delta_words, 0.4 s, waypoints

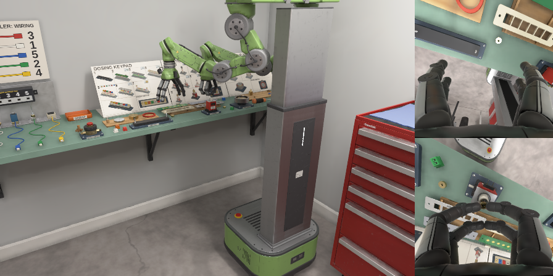R 1 456 1777, 0 100 0, -55 0 -83, 7, tips 18 -12 130, 18 11 131, -18 7 128, -18 -7 129. L -194 420 1625, 0 100 -1, 67 0 74, 126, tips 18 74 147, 18 -74 147, -18 -74 147, -18 74 147. Base. Camera 1407, 0 38 93, 100 1 0

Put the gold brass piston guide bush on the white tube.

R down 9 tipaway 0 close 2t500500500i500499500m500499500r500500500 L right 0 tipaway 0 B500500500
